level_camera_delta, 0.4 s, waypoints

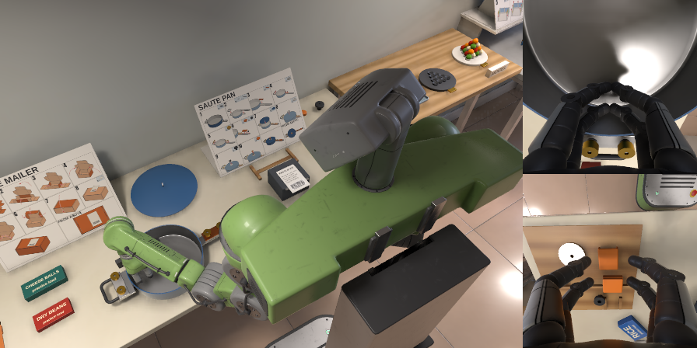R 393 1153 972, 0 100 0, -86 0 -50, 52, tips 18 -34 147, 18 34 146, -18 34 147, -18 -34 147. L -423 1187 579, 0 100 0, 55 0 -83, 0, tips 19 8 146, 18 -5 146, -18 -7 146, -18 7 146. Base. Camera 2041, -3 77 64, 100 3 0

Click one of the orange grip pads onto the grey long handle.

R504544500500501500501t500500500i500500500m500499500r500501500 L502500502500500500500t500498499i500504498m500503498r500497498 B500500500
